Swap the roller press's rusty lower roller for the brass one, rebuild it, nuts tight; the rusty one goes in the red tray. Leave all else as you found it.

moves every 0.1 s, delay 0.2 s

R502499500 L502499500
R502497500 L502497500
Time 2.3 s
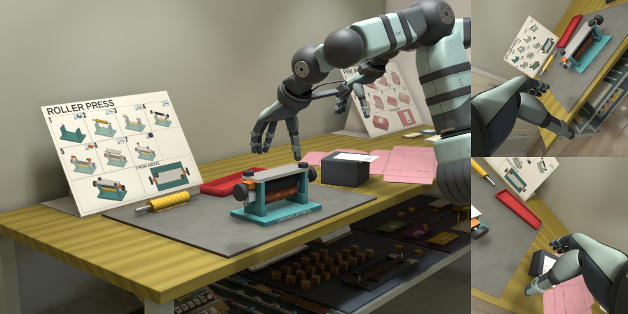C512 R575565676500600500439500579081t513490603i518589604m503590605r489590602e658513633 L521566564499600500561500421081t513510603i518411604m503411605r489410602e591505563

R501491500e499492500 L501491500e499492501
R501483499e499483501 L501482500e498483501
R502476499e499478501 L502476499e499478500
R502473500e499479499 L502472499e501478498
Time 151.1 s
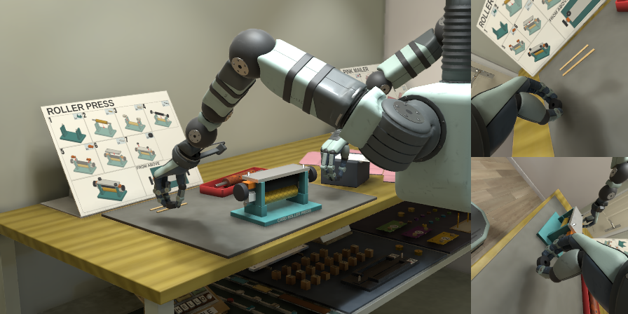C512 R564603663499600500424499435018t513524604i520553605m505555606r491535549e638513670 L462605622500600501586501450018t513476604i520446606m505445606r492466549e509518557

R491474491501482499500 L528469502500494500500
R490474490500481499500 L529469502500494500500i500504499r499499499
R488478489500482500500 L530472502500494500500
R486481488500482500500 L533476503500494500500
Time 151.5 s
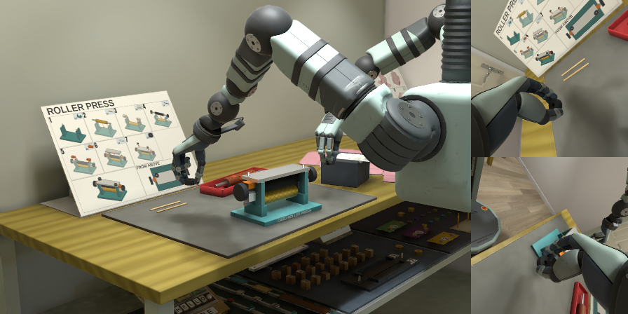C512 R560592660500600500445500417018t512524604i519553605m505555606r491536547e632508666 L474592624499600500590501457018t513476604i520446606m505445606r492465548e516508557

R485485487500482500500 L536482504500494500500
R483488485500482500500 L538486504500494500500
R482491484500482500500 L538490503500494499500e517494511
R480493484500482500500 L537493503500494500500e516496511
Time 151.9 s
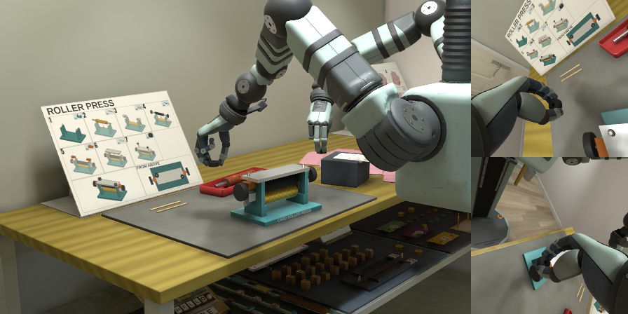C512 R553584655500600500470500405018t512524604i519553605m505555606r491536547e623505662 L489583626499600500594501466018t513476604i520446606m506445606r491464547e525500559

R479495483500482500500 L533495503500495500500
R480496483500483500500 L526497502500496500500
R485500486500487500500 L517501501
R491504490500491501500 L509504500499499500500
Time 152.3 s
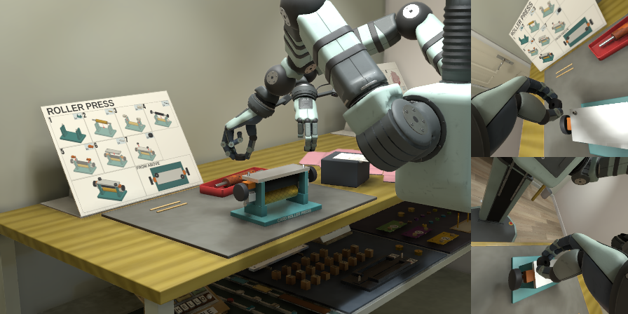C512 R544581649500600500496500400018t512524604i519553605m505555606r491536547e610506658 L504580627500600500596501473018t513476604i520446606m506445606r491464547e533497563

R496503495 L503503499
hold
R501500499500500500500 L501500499
hold
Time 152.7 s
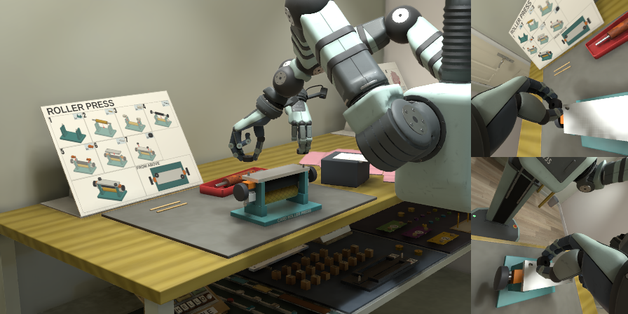C512 R540582645499600500508500400018t512524604i519553605m505555606r491536547e603508655 L507582628500600500597500475018t513476604i520446606m506445606r491464547e536497565

hold
Lt501488497m499508497
hold
hold
R502503500 L501503499
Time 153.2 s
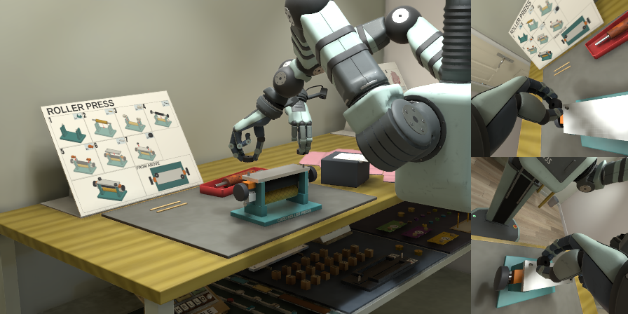C512 R540582645500600500508500400018t512524604i519553605m505555606r491536547e603508655 L507582628500600500597500475018t513476604i520446606m505445606r491464547e536497565

R502507500 L501507500
R502510501 L501510500
R502511501 L500511500
R502510500 L500510499
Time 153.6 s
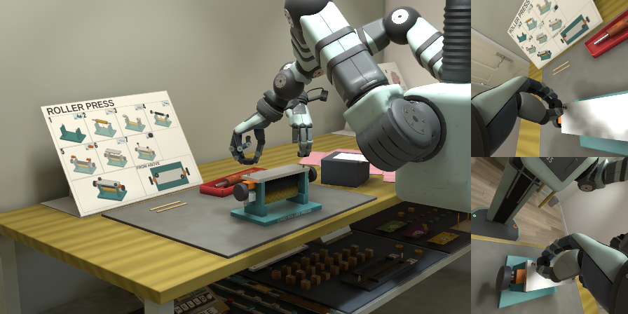C512 R541585646499600500508500400018t512524604i519553605m505555606r491536547e602509655 L507584628500600500597500475018t513476604i520446606m505445606r491464547e535498566

R501508499 L501508499
Rt499511497i500496499m500492497r500501499 L501504499
R500501499 L500502499
R500500499
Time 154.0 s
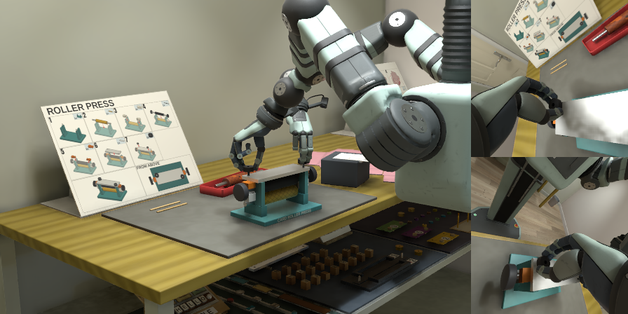C512 R541589646500600500508500400018t512524604i519553605m505555606r491536547e601510656 L507588628500600499597500475018t513476604i520446606m505445606r491464547e534500568

R501501498 L500500498
L501500499
R502500499 L502500499
R501501500 L501501499
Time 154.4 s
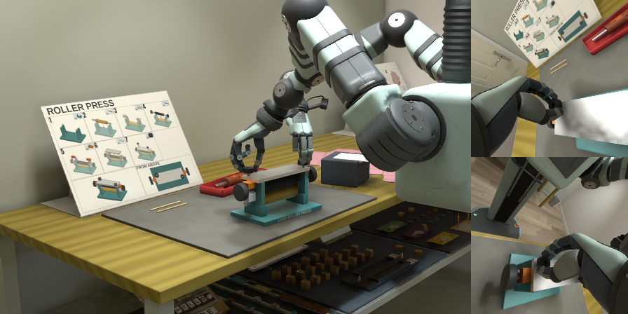C512 R541589646500600500508500400018t511524604i520553605m506555606r491537546e601511656 L507589628500600500597500475018t513476604i520446606m505445605r491464547e534500568

L500501499
R500501499t502511498m499492497 L500501499
hold
Rt501511497m499491497
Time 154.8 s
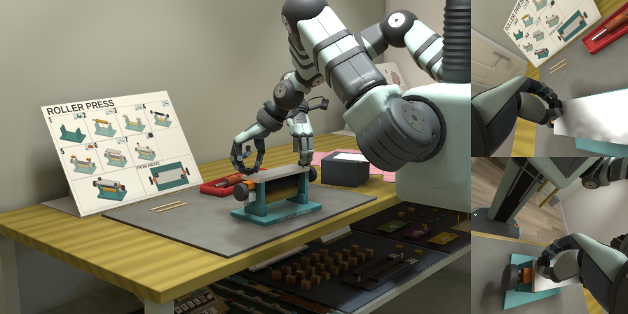C512 R541590646500600500508500400018t511524604i520553605m506555606r491537546e601511656 L507589628500600500597500475018t513476604i520446606m505445605r491464547e534501568

Lt500488497m500508496
R500499499500503500500t500508498i499497499m500493498 L500499499501502500500t500491498i499503499m500506497
R500499499500517500500t500503499i500499499m500498499 L500500499501517500500t500497499i500501499m500502499
R500500499500533500500t500501500i500499500m500499500e527499517 L501501499500533499500t500499500i500501500m500500501
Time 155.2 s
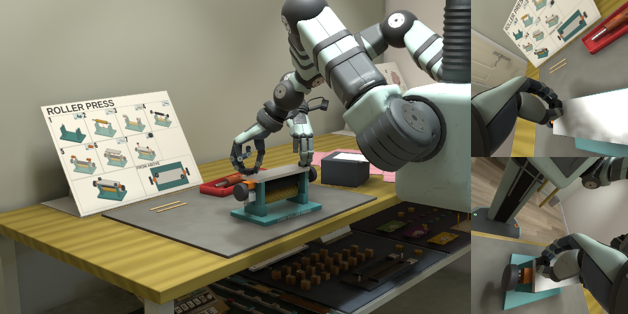C512 R541590646500600500507500400018t512524604i520553605m505555606r491537546e601511656 L507589628500600500597500475018t513476605i520447606m505446605r491464547e534501568

R500500499500545500500t500501500i500499500 L502501499500545499500t500499500i500500501
R500500499500552500500t501506499i499499500m500496499r500497509 L502501500500552499500t499497500i499501500m501501500r501502509
R500500499500555500500t502513497i499496499m499492497r500498507 L501501499500555500500t499491498i499504499m501505498r501502507
R500500500500555500500t502517495i499493498m499490496r500499502 L501500498500555500500t500487497i499506498m500507497r500501503
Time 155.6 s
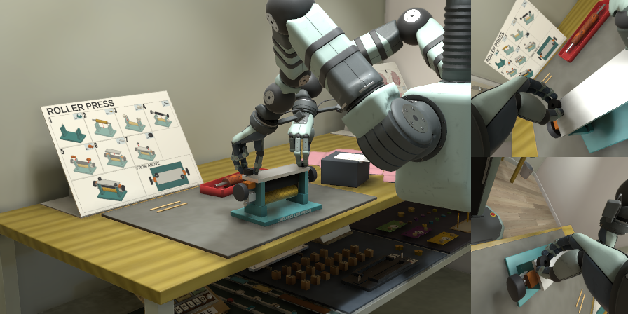C512 R541590646500600500456500410020t512523605i520554605m506556606r491536547e611510662 L507590628500600500571500429020t514477605i520446606m505444606r491464547e526499558

R500500500500555500500t502515496i499494498m499491496 L501500499501556499500t500490497i500504498m500505497r500500498
R500500500500555500500t501512496m500492497e505487490 L501500499501556499500t499493498i500503499m500504498
R500500500500555500500t501510497i499495498m500493497r500500498 L501499499501555500500t499495499i500501500m500503499r500500498
R500499501500553500500i499496499r500501498 L501499500500553500500t499492498i499503499m500505498r500499498
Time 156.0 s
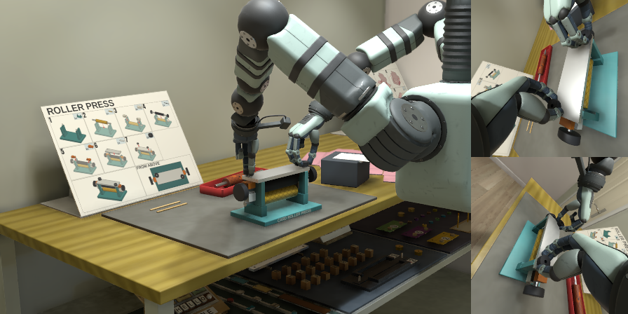C512 R541590646500600500404500472017t513525604i520554605m505556606r491534551e624506663 L508590628500600500497500400018t514477605i520447605m505445605r492466552e513504543

R500499501500552501500t501512497i499495499m500492497r500501498e465482466 L501498500500552500500t500486496i499505498m500507497
R501499501500552501500t501515495i499493498m500490496r500501498 L501498500501552500500t500487496r500499498
R501499501500553500500 L501498500501553500500r500499498
R501499501500554500500m499491497r500501499 L501497501500554500500t499486496i499506499m500507498
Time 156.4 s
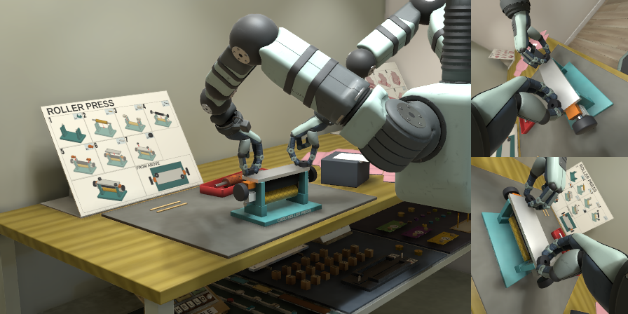C512 R541590645500600500412500547018t513524604i520554605m506555606r491535549e616498652 L507590627500600500427500432018t514476605i520447605m505445605r492465550e510512548

R501498501500551500500t500514496i498495498m499492497e459506462 L502497501500551500500t499484495i499507498m499509497r500499498
R502498501500545501500 L503496501500544500500
R503498501500531501500 L503496501500529500500t498486496
Rt501515496 L504497501500513501500t498488497i499506498m500508497
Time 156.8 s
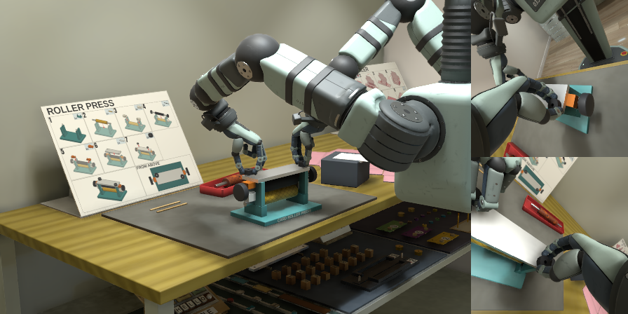C512 R540590646500600499468501595017t512524604i520553605m505555606r491536547e598496633 L507590627500600501400500501017t515475604i520447605m505445606r492464547e512521565

R503498500500503500500 L504497501t497490497i499505498m501506497
Lt497491498i499503499m501505498
R502499500 L502499499500500500500t497493498
Lm500505498
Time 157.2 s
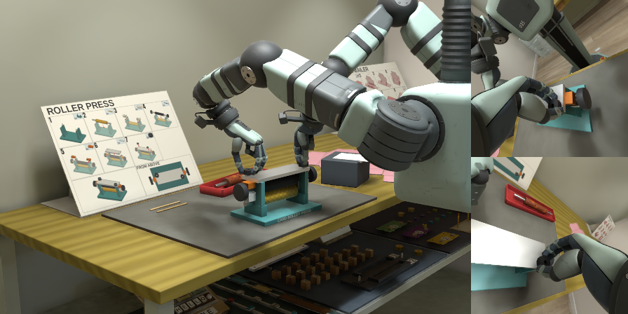C512 R540590646500600500488500599017t512524604i520554605m505555606r491536547e592498628 L507590627500600500402500520017t515476605i520447605m505445606r492464547e515524571

hold
Li499502500r500500501
hold
R502499500 L502499499
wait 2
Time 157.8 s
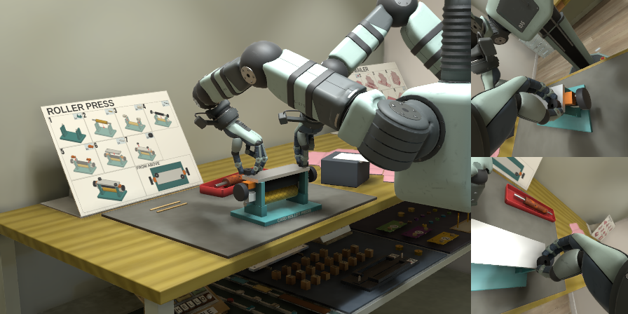C512 R540590646500600500487500599017t512524605i519554605m505555606r491536547e592498628 L507590627500600501402500520018t513476605i520447605m505444606r492464547e515524571

hold
Rt500509497i500496499m500495498 L503498501t500495499m500503499
R503498501t500502500i500499500m500499500 L503497502t500499500i500501500m500501500
Rt500499500i500501500m500501500 Lt500501500i500499500m500499500
R502498500500497500500 L503497501500497500500
R502498500500483500500t500500499i500501500m500501500 L503497500500482501500t499500500i500499500m500499500
R502498500500467500500t500499500i500501500m500501500 L502498499500467501500t499500500i500499500m500498500
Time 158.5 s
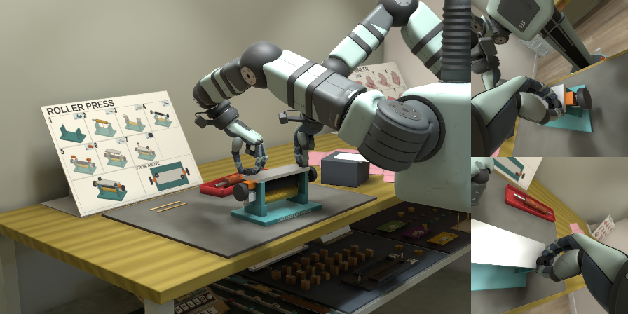C512 R541590646500600500487500599020t513523605i520554605m505556606r491536547e592498628 L507589627500600500402500520020t514478605i520446606m505444606r492464548e515524571

R503498500500455501500t499497500i500504500m500504500 L502498499500455500500t499503500i500496500m500495500
R503498500500448501500t499495500i500505500r500499503 L502498499500448500500t499504500i500494500r500501503
R502499500500446501500t499497499i500504500r500498505 L502499500500447500500m500498500r500502505
R501499500500447500500m500501499r500498506e541507539 L502500500500448500500t500501500r500502506
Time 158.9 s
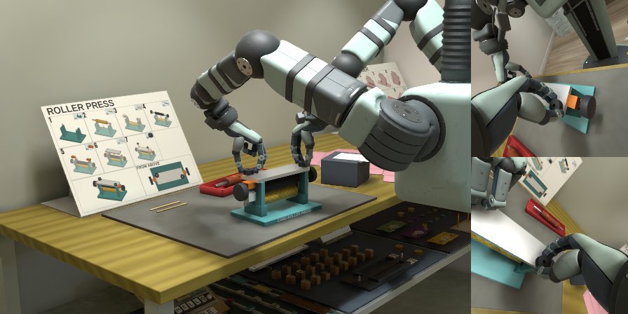C512 R541589646500600500446500584024t513521605i520557605m505558606r491536547e602494636 L507589627500600500403500476024t513480605i520444606m505441606r492464548e512518561

R501500500501447500500e534509529 L501500500500448501500
R500498500501447501500r500500503 L500499499500448501500r500501503e503486476
R501499500500446500500r500500502 L500499499500446501500
R501500501500445500500 L501500501500445501500r500500501
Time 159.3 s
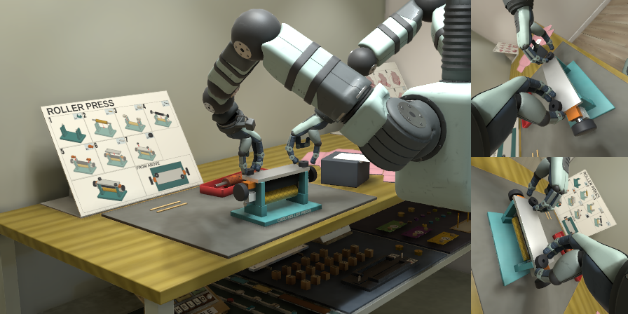C512 R541589646500600500402500522030t512518604i520560605m505561605r491534553e619496652 L508589627500600500448500414030t513482605i520439606m505439606r492466554e511508545

R501500501500444501500 L501500501500445501500
R500500500500444501500 L500499500500445501500t500497500i500502500m500502500
R500501499501444500500t500503500i500497500m500496500 L500499500501445501500t500493499i500506499m500502499
R501502498501445500500i500496500 L500500500501445501500
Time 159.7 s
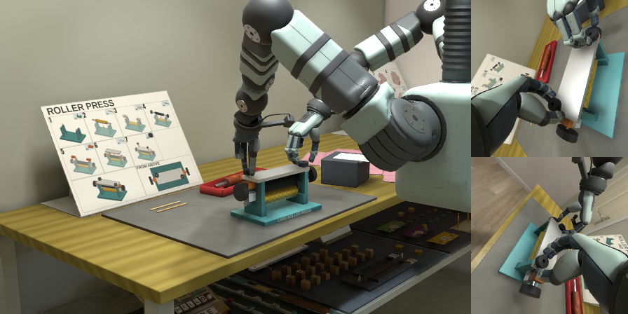C512 R541589646500600500417500444030t512518604i520561605m505561605r491534555e622504661 L508589627500600499527499404030t513482605i520439606m505439606r492466555e517501544

R501502498500450500500t500504500m500496500 L500501500500449501500t500496499i500502499m500503499
R501502499500458499500i500496500m500496500 L500501499500456501500t500493498i499503499m500505499r500500499e525510540
R501501498500486499500t500503501i500501500m500501500 L500501498501485500500t501488497i499506499m500508498r500500497
R502500498500519499500m500501500 L500500497500519499500t501491497i499505499m500505498
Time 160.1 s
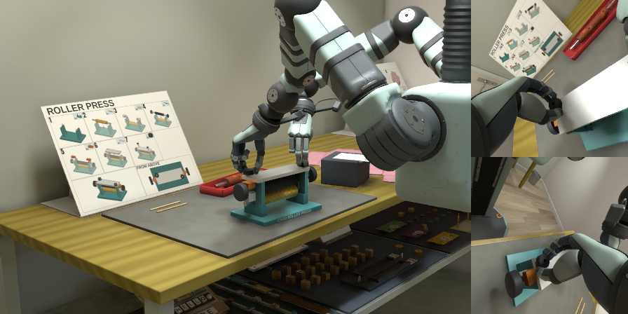C512 R541590646499600500483500401024t512521604i520558605m505557605r491534555e606509658 L508589628500600500587500451021t513476604i520443605m505441605r492466555e532497563

R502499498500542500500t500501500i500499500m500499500 L501500497500541499500t501490497m500505498r500500498
R502498498500552500500t501503499i500496500m500496499 L501501497500551500500t499488496i499505498m500506498r500500498
R501499498500555500500t501510497i499493499m500493498r500500498 L501500498500555500500t499488496i499507498m500507498r500500498
R500499499500556500500t502516495i499491498m500491497e531491504 L501500498501557499500r500500498
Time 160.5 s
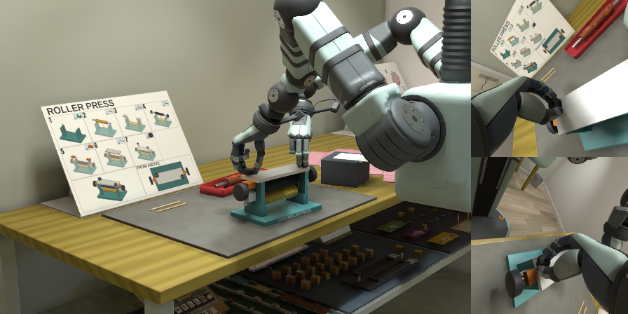C512 R541591646500600500469500405022t512523605i520558605m505557605r491534555e609509660 L508590628500600499580499440018t515474604i520444605m505443605r492466552e529498559

R500499499500555500500i499493498r500500498 L500500499501557498500r500500498
R501499500500555500500i499493498m499490497r500500498 L500500499501556499500r500500498
R501499500500555500500r500500498 L500500500501556499500
R501500500500554500500r500500498e479481473 L500500500501555499500
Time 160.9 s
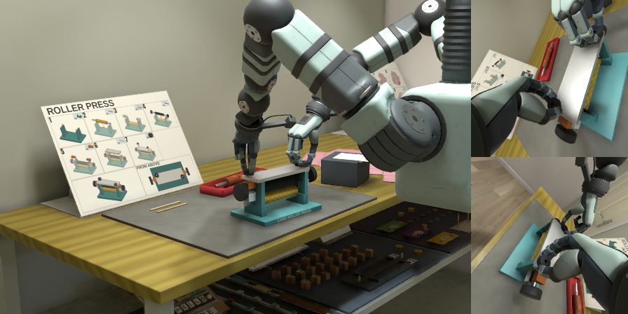C512 R541591646500600500409500458018t512524604i520554605m506556605r491534553e623504661 L507590627500600499512499401017t514474603i520445604m505443605r492466550e515503543

R501500500500552500500r500500498 L501500500501553500500t499487496i499505499r500499499
R501500500500551500500e460486458 L501500500501551500500
R501501500500552500500t501514496r500501498 L501499500500551500500
R501501500500554500500 L502499501500553500500
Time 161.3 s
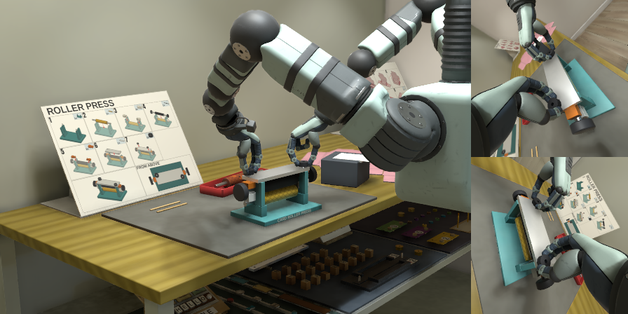C512 R541591646500600500407500536018t513525604i520554605m505556605r491534551e616495649 L507590627500600500436500423017t514474604i520446604m505444604r492466548e510511548

R501500500500552500500t500508498i499497499m500495498r500500499 L502499501500551500500t499494498i500502499m500503499
R502501500500546501500t500501500i500501500m500501500r500499501 L503499501500546500500t500499500i500499500m500499500
R502500500t501500500 L503499501499524500500t500501500
R502499500500491500500t501500500i500501500m500501500 L503499500499490500500i500499500m500499500
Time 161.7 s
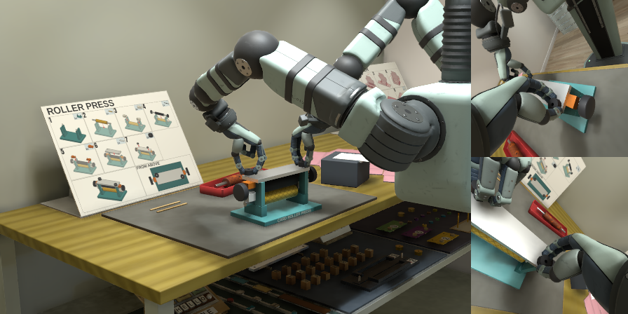C512 R541590646500600500458500591018t513524604i520554605m505555605r491535549e598494629 L506590627500600501401500490018t514474604i519445605m505443605r492465548e512520564

R502498500500464500500t501499500i500501500 L503498500500463501500t499500500i500499500m500499500
R503498500500451500500i500502500m500501500 L503497499500450501500t499501500i500499500m500498500
R503498500500447500500t499497499i500504500m500504500e543501552 L503497499500447500500t500502500i500497500m500497500
R502498501500448501500t499497499e543507551 L503498500500449500500i500498500m500499500e493482461
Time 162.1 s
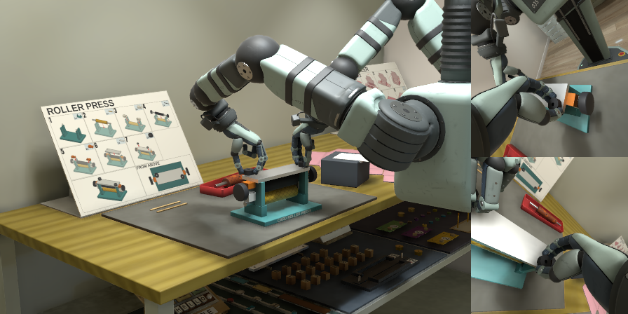C512 R541590646500600500455500589021t514522604i520556605m505557605r491534550e599493629 L507590627500600500401500487022t514477604i520443605m505442605r492465548e512520564

R501499501499448501500t499498500e539510543 L501499500500449500500i500499500
R500498500500447500500r500500502 L501500499500448501500r500500501
R500498500501447500500t500499501r500500503 L501500499500447501500t500501500
R501499500500446501500r500500504 L501499500500446501500t500502500i500499500r500501504
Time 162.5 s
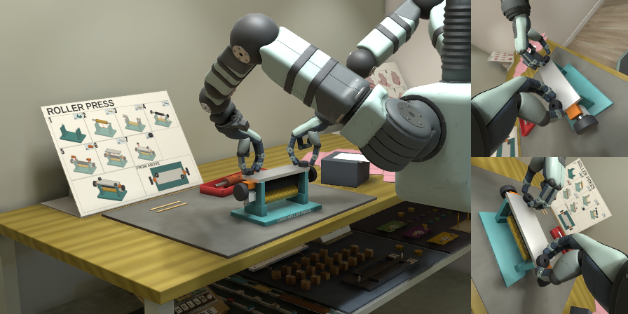C512 R541590646500600499405500533028t513520604i520560605m505561605r491534550e616495648 L507589627500600500439500421026t514479604i520441605m505440605r492465548e510510547

R501499501500445501500t500499500i500501500 L501499500500446501500t499502500m500499500r500501504
R501500501500444500500r500500502 L500499500500445501500
R501500500501444500500t500502500i500498500m500497500 L499499500500445501500t499498500i500501500r500500504
R501501499501444500500t500504500i500496500m500495500r500500501 L500499500501444501500t500496500i500503500m501500500e534491543
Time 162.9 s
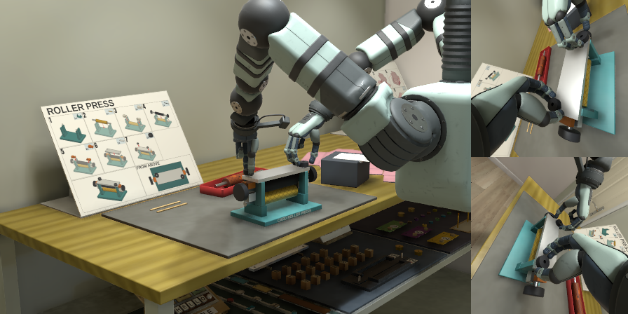C512 R541590646500600500411500454029t513519604i520560605m505561605r491534554e622503660 L508589627500600499515499401028t513480604i520441605m505440605r492466551e515503543

R500501499500447500500t500504500i500496500m500495500 L501500500501446501500
R501501499500452500500t500504500i500496500m500495500 L500500500500451500500t500497500i500498500
R501501498500466500500t500501500i499500500m500499499 L500500499500466500500t500501500i500499500
R502500498500499499500t500504499i499497499m500497498r500500499 L501501498500498500500t500496499i500503500m499503500r500500499
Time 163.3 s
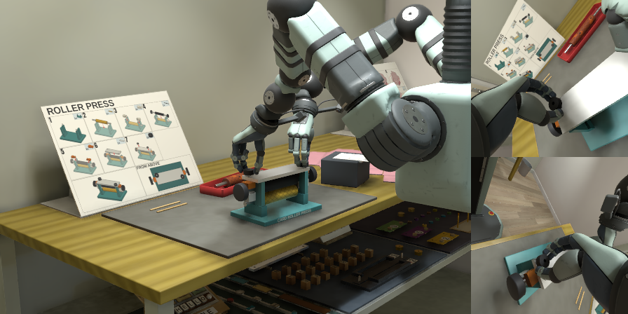C512 R541590646499600500472500404023t513522604i520557605m505557606r491534555e608508659 L508589627500600500582500442025t513478604i520442605m506439605r492466555e529498559

R502500499500530499500t501510497i499495499m500495498r500500497 L501500498500529500500t501490498i499506499m499506499r500500497
R502499498500547500500t501515495i499492498m500493497 L501499498500547500500t501485496i499508498m499508498
R502499498500553500500t502513496m500492497e539491513 L501500498501553499500i499508498r500500498
R501499498500556500500t503514496i499492498m500492497r500500498 L501500499501555499500t500487496i499510498m500506498r500500498
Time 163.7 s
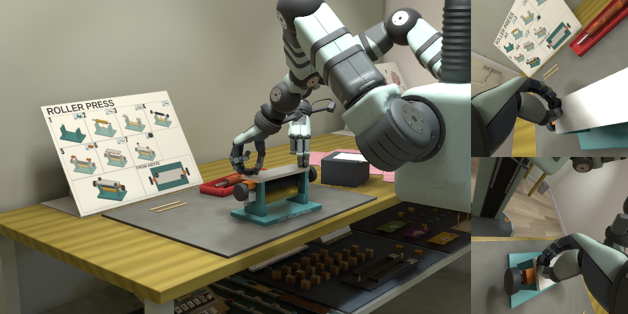C512 R541591646500600500480500402019t512524604i519557605m505556605r491534554e606509658 L507590627500600499586499449021t513475604i520442605m505442605r492466554e530498561

R501499498500557500500r500500498 L501500499501556500500t501487496r500500498
R502499498500557500500r500500498 L501499499500556500500r500500498
R502499498500556500500m500493498r500500498 L501499500500556499500r500500498
R501499498500555501500 L501500500501555499500
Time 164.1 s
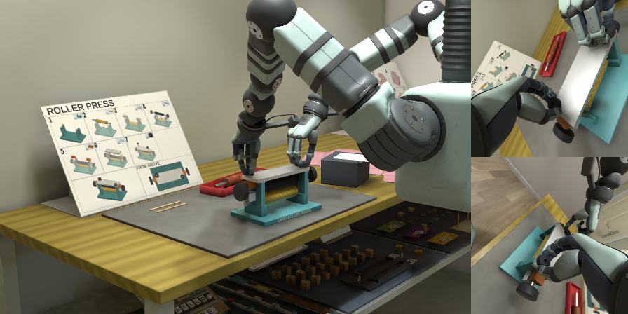C512 R541591646500600500416500446018t512524604i519555605m505554604r491534551e621504661 L507590627500600500523500403018t512474604i519443605m505443604r492466551e516502544

R501500498500554501500r500501498e477485474 L502499500501554500500r500499498
R501500498500552501500e468492474 L502499500500552500500
R501500499500552500500 L502499500500551500500
R501500499500553500500t504515495r500501499 L502499500500552500500
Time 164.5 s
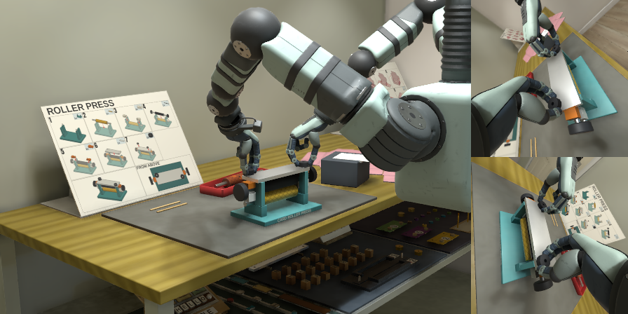C512 R541591646500600500403500524018t512524604i519555605m505554605r491534549e618496652 L507590627500600500446500416018t512475604i519444605m505443604r492466549e510510546

R501500498501555501500e453502453 L503499500500554499500t502485495r500499499
R500500499501551501500 L503499500500550499500
R500500499500544501500e466515477 L503499500500543500500
R501500499500527501500 L504498500499526501500
